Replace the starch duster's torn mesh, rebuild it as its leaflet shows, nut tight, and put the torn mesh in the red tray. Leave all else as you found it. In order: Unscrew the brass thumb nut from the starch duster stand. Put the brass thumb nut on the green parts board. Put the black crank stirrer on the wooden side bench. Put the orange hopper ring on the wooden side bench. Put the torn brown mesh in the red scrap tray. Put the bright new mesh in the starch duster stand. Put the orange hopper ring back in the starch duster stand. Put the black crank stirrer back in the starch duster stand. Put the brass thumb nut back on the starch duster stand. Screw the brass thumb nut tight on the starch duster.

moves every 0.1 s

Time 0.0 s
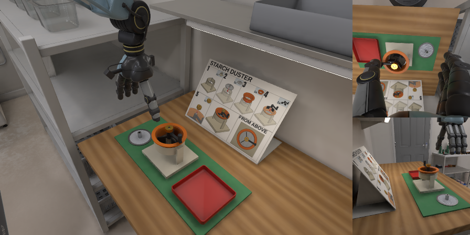C538 R467607412500600500438500578152t500408676i530590678m500590678r470590678e408481331

hold
Ri500503499r500503499
Ri500513494r500513494
Ri500520490r500520490
Ri500528483r500528483
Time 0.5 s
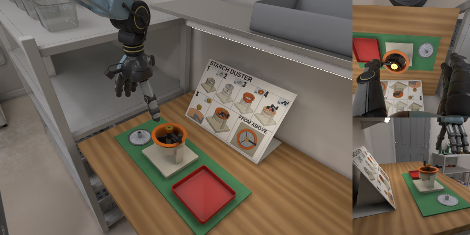C538 R467607412500600500438500578152t500408676i530606671m500590678r470606671e408481331

Ri500521485r500521485
Ri500511491r500511491
Ri500505496r500505496
hold
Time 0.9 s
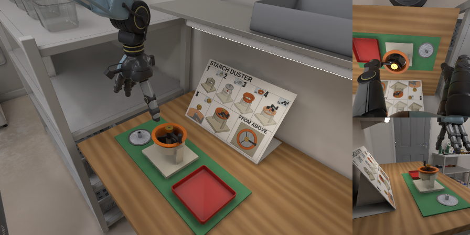C538 R467607412500600500438500578152t500407676i530619662m500590678r470619662e408481331

Ri500507494r500507494
R500500500502504498500t500504500m500497500
R501501499504509496500t500507500m500493500
R501501498506515494500t500510500m500490500
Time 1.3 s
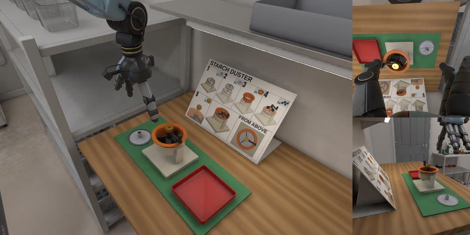C538 R468607412504600504445499584149t500413676i530624657m500585679r470624657e406480330

R503502498508519493500t500510499m500490499
R503503497511522493500t500510499m500490499
R502503497513525493500t500508500m500490500
R503503497515527493500t500506500m500490500
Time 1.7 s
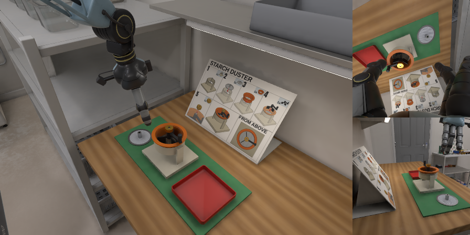C538 R469609411518597516477488597124t500424676i530625657m500571678r470625657e398476327

R504503498517529495500t500506500m500489500
R505504497519530497500t500507500m500489500
R505504497520530499500t500508500m500489500
R505505497522530500500t500508499m500489500
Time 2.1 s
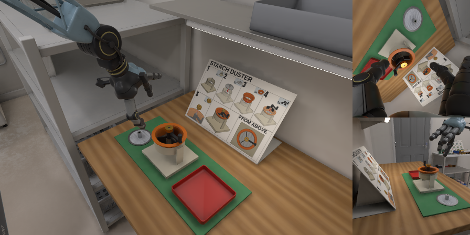C538 R472610411532589532520461590103t500431676i530625657m500558678r470625657e390474324

R506505497523530502500t500508500m500488500
R506506497524532506500t500508500m500488500
R506506498526535509500t500509500m500488500
R506506498528538512500t500510500m500489500
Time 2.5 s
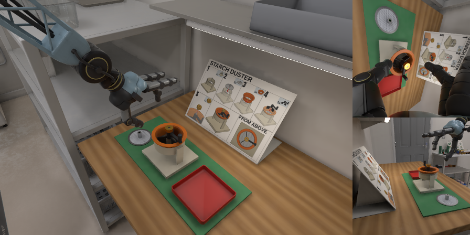C538 R475612410543579544561439550080t500441676i530625657m500544678r470625657e388474323

R506505498529541515500t500510500m500489500
R508505498531546518500t500509500m500488500
R507506500528546519500t500509500m500495500
R506505501526543519500t500510500m500495500
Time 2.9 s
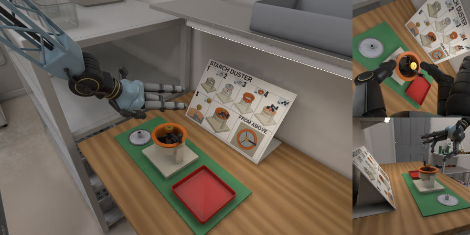C538 R478614410553572544585454474059t500451676i530625657m500533678r470625657e393475323

R507504500524542519500t500511500m500496500
R507504499522540516500t500512500
R506504501517536510500t500512500m500498500
R505504502513532506500t500506499i500499501m500491498r500499501
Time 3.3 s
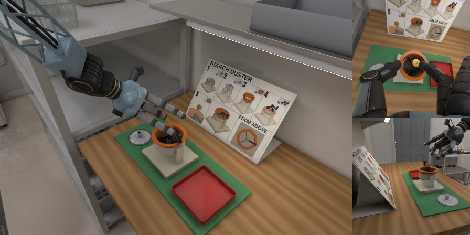C538 R481616409561572534559486421042t500464676i530625657m500529678r470625657e395476327

R505503502510531503500t500501500i500500499m500500501r500500499
R506503502509531502500t500502500m500502501
R505503503507532503500t500503500m500504501
R506503503507533504500i500503497r500503497e520510519
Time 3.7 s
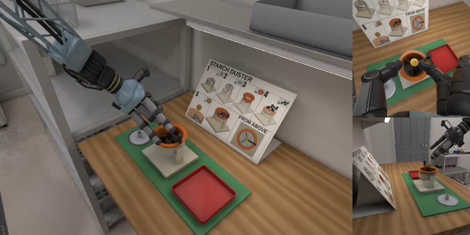C538 R484617410569572512517501401040t500466676i530620661m500529678r470620661e399478335

R506503503506534504500i500503497r500503497e525513519
R508502503506538505500i500503497r500503497e529516520
R508502504506541507500t500501500e530518522
R508502504506541509500i500503497r500503497
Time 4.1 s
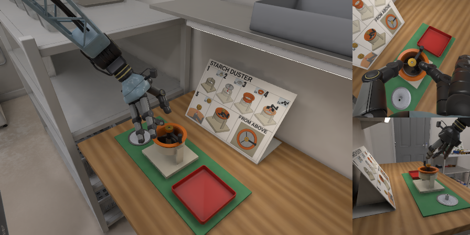C538 R486619410560578482460510409039t500468676i530618662m500529678r470618662e411485343

R509502504505540510500i500503497r500506495
R509501503504537511500i500503497
R509501503502534511500i500503497r500507493
R509501501500529511500i500504496r500503497
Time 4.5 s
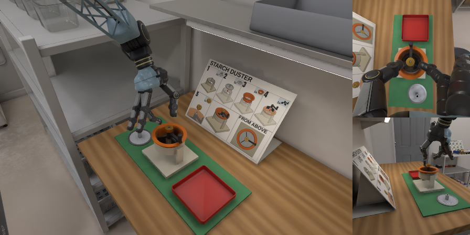C538 R488619410531587462418504444038t500468676i530616665m500529678r470623659e423493350

R509502501498524511500r500502498
R506504501498514507500i500506495
R503506500r500504496
R500504500
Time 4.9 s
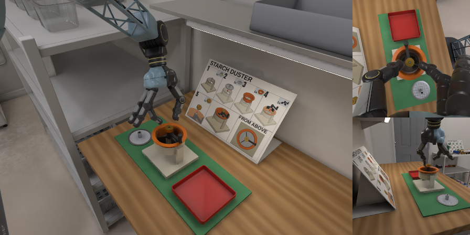C538 R490621410516588456409496459038t500468676i530618663m500529678r470622659e432500354

Ri500505496
Ri500505496r500504496
Ri500505496
R501502499i500504496
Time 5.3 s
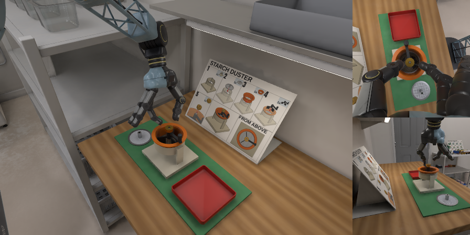C538 R490622410517588456409496458038t500468676i530622659m500529678r470622660e432500354

R503513497i500503497
R504523496
R503523497
R501517499
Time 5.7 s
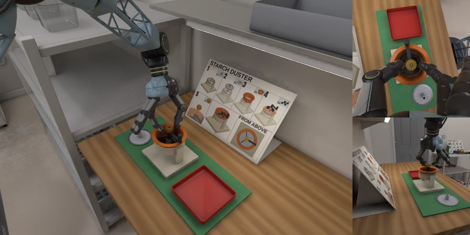C538 R491630409516588456409496459038t500468676i530624657m500529678r470622660e435503356

R500509500
hold
hold
Rt500502500m500498500r500503497
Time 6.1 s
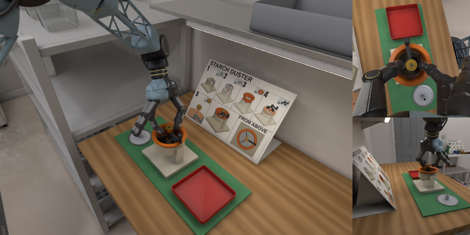C538 R491632409517588456409496458038t500468676i530625657m500529678r470622660e435504357

Rt500505500m500494500
Rt500509500m500491500
Rt500511500m500494500
Rt500505500m500498500
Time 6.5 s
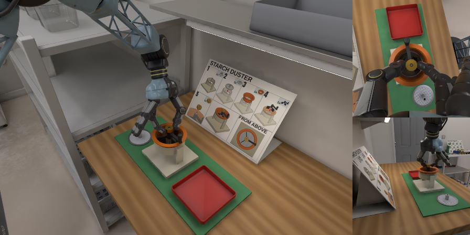C538 R491631409517588456409496458026t500475676i530625657m500524679r470621660e435504356

Rt500504498i500499501m500490497
Rt500515494i500494505m500473489r500500499
Rt500524489i500493506m500460480r500497503
Rt500526488i500492506m500459478r500494505
Rt500527488i500492506r500494505
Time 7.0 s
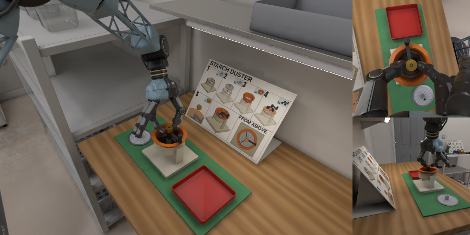C538 R491632409517588456409496458022t500476675i530618662m500522678r470617664e435504356

R500499500i500492506r500493505
Ri500492505m500459478r500494504
Ri500492505r500496503
Ri500492505r500495503
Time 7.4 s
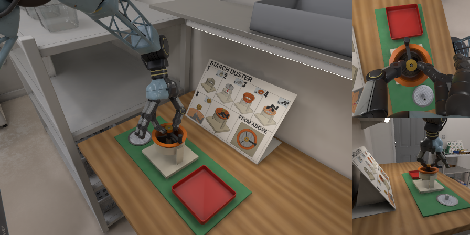C538 R491632409517588456409496459022t500476675i530608669m500522678r470609669e435504356

Ri500492505
Ri500492505r500498501
R500498500i500493503r500497501
hold
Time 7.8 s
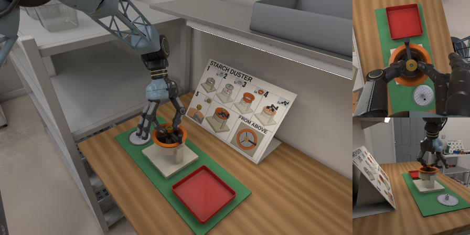C538 R491632409517588456409496459022t500476675i530599675m500522678r470605672e435504356

Ri500497501r500496502
Ri500498501r500494503
hold
R499498500500496500500
R499498500500489500500r500497501
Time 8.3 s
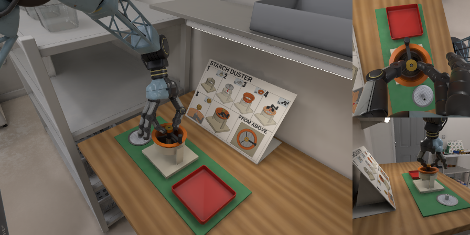C538 R491632409517588456410496457022t500476675i530595676m500522678r470598675e435503356

R499498500500485500500
R498498499500483500500
R498498499501483500500
R498498499501483500500
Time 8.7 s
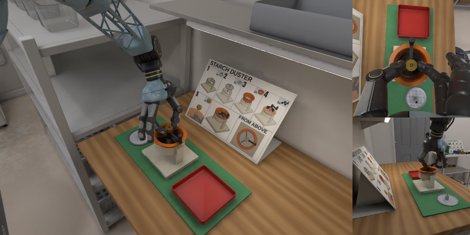C538 R491632409527588461422496437022t500476675i530595676m500522678r470595676e432500353

R499498499500482500500
R499498499500482500500
R499498499500483499500
R499498499500483500500
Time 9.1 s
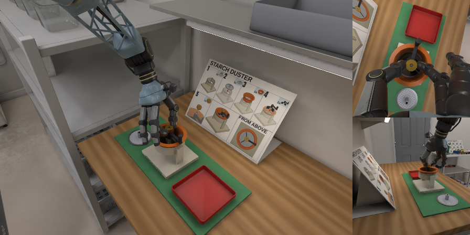C538 R491632409536588469441496420022t500476675i530595676m500522678r470596676e429496349

R499498499500483500500
R499498499501483500500
R499499499501484500500
R499498499500484500500
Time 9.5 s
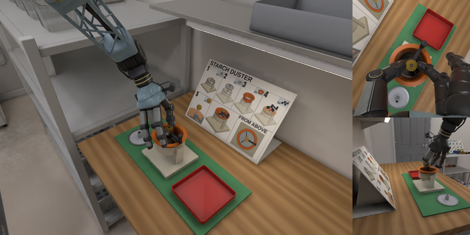C538 R490632409542588479462496407022t500476675i530595676m500522678r470596676e426493345

R499498499500487500500t500514495m500478491
Rt500499500m500499500
Rm500501500
R500499500500500500500
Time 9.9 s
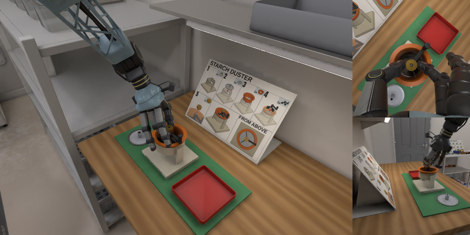C538 R490631409544588484473496404027t500474676i530595676m500524679r470596676e425491342

Rt500500499
Rt500499500m500500499
Rt500496500m500503500
Rt500496500m500503500
Rt500497500m500502500
Rt500499500i500515492r500514492
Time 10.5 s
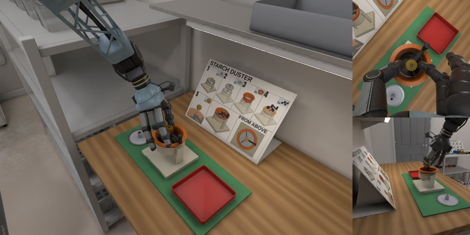C538 R490631409544588484473496404033t500471676i530595676m500527678r470596676e425491342

R500500500500503500500i500520489r500517491
R500500500500509500500i500520488r500516490
R500500501500513500500i500515489r500515490
R500500502500514500500i500511491r500513490
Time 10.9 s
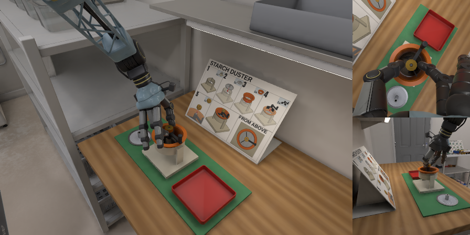C538 R490631409542588479460497408034t500471676i530618662m500527678r470618663e426492344

R500500501500510500500
R501500500500505500500
Ri500502498r500504496
hold
hold
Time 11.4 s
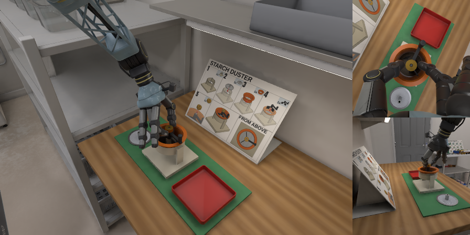C538 R491631409540588476454497411034t500471676i530624657m500527678r470621660e427494346

hold
R494500496
R488500492
R485499491
